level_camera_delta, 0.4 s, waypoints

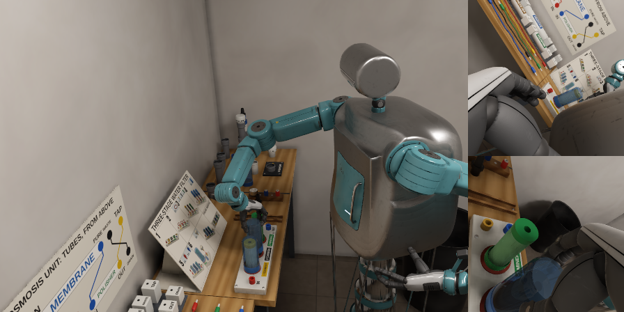R -7 864 1225, 1 100 0, 79 -1 62, 51, tips 16 14 124, 24 80 125, 6 80 125. L 390 798 912, -39 -3 92, 87 -34 36, 96, tips 15 12 123, 21 -106 124, 4 -106 125. Base. Camera 1017, -4 42 91, 100 9 0

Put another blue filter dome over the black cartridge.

R500510500500499501486t502527494i498485498m500487497 L500500500t500500500
